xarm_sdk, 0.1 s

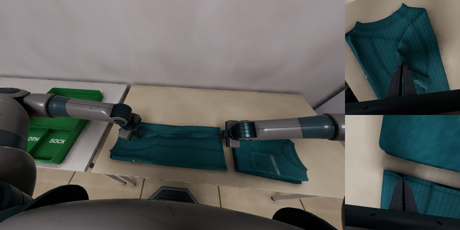R 498 -263 54, 39 0 -92, -92 0 -39, 3. L 440 239 75, 12 0 -99, 97 -23 12, 4. Base. Head 5 52. Camera 130 7 711, 61 5 -79, 9 -100 0
right.set_servo_cartesian([498.3, -262.8, 54.3, -157.4, 0.0, -90.0])
right.set_gripper_position(18)
left.set_servo_cartesian([439.9, 238.6, 75.4, 173.3, -1.8, 76.6])
left.set_gripper_position(28)
base.move(0.0, 0.0, 0.0)
head.move(5.0, 52.0)

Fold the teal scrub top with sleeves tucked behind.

right.set_servo_cartesian([492.9, -263.4, 44.3, -156.0, 0.1, -90.0])
right.set_gripper_position(34)
left.set_servo_cartesian([427.8, 239.0, 55.6, 172.9, -1.9, 76.3])
left.set_gripper_position(44)
